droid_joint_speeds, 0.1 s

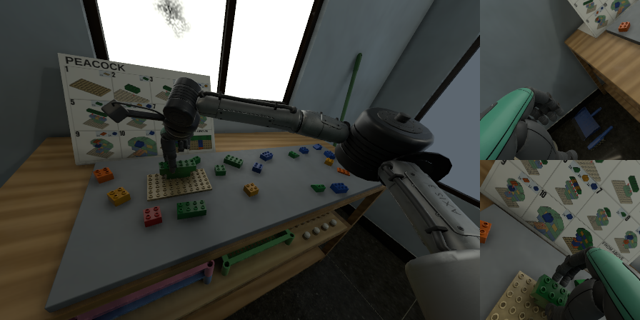R joints 130 36 -100 98 70 -72 67, 654 -83 67, 0 0 -100, 100 -1 0, 31, tips 15 22 124, 24 68 125, 7 68 125, -10 43 56, -22 42 51. L joints 144 104 -73 121 100 -98 14, 401 419 217, -1 0 -100, -100 9 1, 53, tips 15 -13 125, 21 -81 125, 4 -81 126, -12 -82 122, -27 -84 109. Torso joints 69. Base. Head -28 12. Camera 260 -44 341, 71 -47 -52, -44 -88 19

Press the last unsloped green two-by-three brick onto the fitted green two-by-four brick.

[0.36, 0.32, -0.08, 0.26, 0.31, -0.01, -0.21, 0.57, 0.000, -0.061, 0.000, -0.001, 0.067, -0.001, 0.000, 0.057, 0.000, 0.002, 0.002, 0.031, -0.005, -0.017, 0.028, 0.01, -0.01, 0.02, 0.00, 0.00, -0.02, 0.02, 0.44, 0.000, 0.000, 0.000, 0.000, 0.000, 0.000, 0.000, 0.000, 0.000, 0.000, 0.000, 0.000, 0.000, 0.000, 0.000, -0.003, 0.000, 0.000, 0.00, 0.00, 0.00]
